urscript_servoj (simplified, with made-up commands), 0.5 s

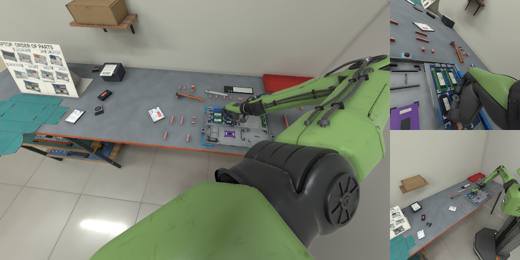R joints -51 94 106 -12 90, 388 -433 11, 3 0 -100, 99 11 3, 10, tips 17 29 106, 18 65 108, 7 44 74, -10 41 66. Torso joints 689. Base. Camera 107 -36 629, 44 -27 -86, -53 -85 0
servoj([-0.8964, 1.6468, 1.8456, -0.2074, 1.5652])
rq_move(228)
set_thumb([0.017, 0.029, 0.106])
set_index([0.018, 0.065, 0.108])
set_middle([0.007, 0.044, 0.074])
set_ring([-0.010, 0.041, 0.066])
set_torso([0.689])
set_base([0.000, 0.000, 0.0000])

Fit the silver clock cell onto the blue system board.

servoj([-0.8964, 1.6453, 1.8454, -0.2072, 1.5641])
rq_move(240)
set_thumb([0.017, 0.031, 0.106])
set_index([0.018, 0.060, 0.108])
set_middle([0.007, 0.044, 0.072])
set_ring([-0.010, 0.041, 0.064])
set_base([0.000, 0.000, 0.0004])
